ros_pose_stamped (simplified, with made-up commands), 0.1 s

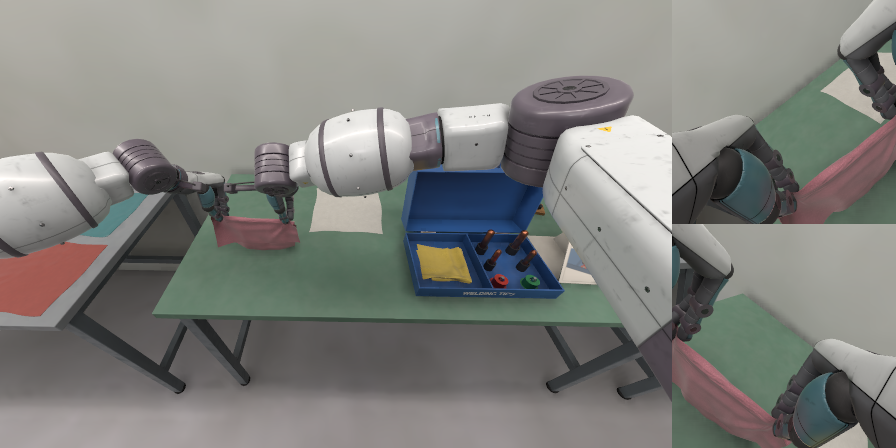R 742 148 156, 0 -1 -100, 100 9 0, 0, tips 20 48 154, 29 62 155, 6 60 155. L 751 337 158, 1 0 -100, -99 16 -1, 0, tips 23 -47 154, 33 -62 155, 7 -60 155. Base. Head 0 44. Camera 199 0 646, 72 0 -69, 0 -100 0
right_pose: {position: {x: 0.7424, y: 0.1483, z: 0.1555}, orientation: {x: 0.673, y: 0.739, z: -0.003, w: 0.003}}
right_gripper: {position: 0.0000}
right_thumb: {thumb_x: 0.0204, thumb_y: 0.0480, thumb_z: 0.1536}
right_index: {index_x: 0.0294, index_y: 0.0621, index_z: 0.1547}
right_middle: {middle_x: 0.0056, middle_y: 0.0601, middle_z: 0.1547}
left_pose: {position: {x: 0.7506, y: 0.3370, z: 0.1576}, orientation: {x: -0.649, y: 0.760, z: -0.003, w: 0.003}}
left_gripper: {position: 0.0000}
left_thumb: {thumb_x: 0.0226, thumb_y: -0.0471, thumb_z: 0.1536}
left_index: {index_x: 0.0334, index_y: -0.0619, index_z: 0.1548}
left_middle: {middle_x: 0.0065, middle_y: -0.0597, middle_z: 0.1545}
base: {forward: 0.0000, left: 0.0000, turn_left: 0.000}
head: {pan: 0.000, tilt: 0.767}

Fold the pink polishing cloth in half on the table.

right_pose: {position: {x: 0.7326, y: 0.1484, z: 0.1582}, orientation: {x: 0.675, y: 0.738, z: -0.001, w: 0.001}}
right_gripper: {position: 0.0004}
right_thumb: {thumb_x: 0.0244, thumb_y: 0.0741, thumb_z: 0.1434}
right_index: {index_x: 0.0289, index_y: 0.0443, index_z: 0.1475}
right_middle: {middle_x: 0.0066, middle_y: 0.0533, middle_z: 0.1508}
left_pose: {position: {x: 0.7411, y: 0.3370, z: 0.1598}, orientation: {x: -0.649, y: 0.760, z: -0.003, w: 0.003}}
left_gripper: {position: 0.0005}
left_thumb: {thumb_x: 0.0244, thumb_y: -0.0725, thumb_z: 0.1439}
left_index: {index_x: 0.0287, index_y: -0.0464, index_z: 0.1481}
left_middle: {middle_x: 0.0067, middle_y: -0.0530, middle_z: 0.1508}
base: {forward: 0.0000, left: 0.0001, turn_left: 0.000}
